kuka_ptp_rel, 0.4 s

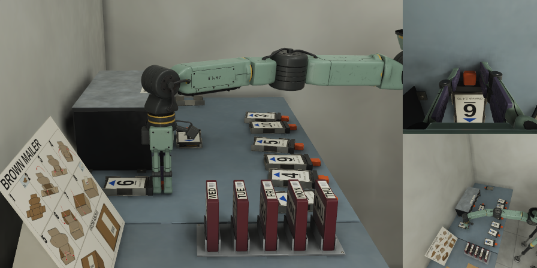R joints -18 93 -92 31 -86 91 -146, 819 395 20, 0 1 -100, -26 97 1, 39. Torso joints 617. Base. Camera 437 1551 549, 23 -92 -32, -97 -24 0

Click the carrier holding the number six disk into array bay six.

PTP_REL {A1 -1.43, A2 -0.06, A3 -0.24, A4 -2.52, A5 -0.10, A6 0.49, A7 -1.09}
GRIP(11.9)
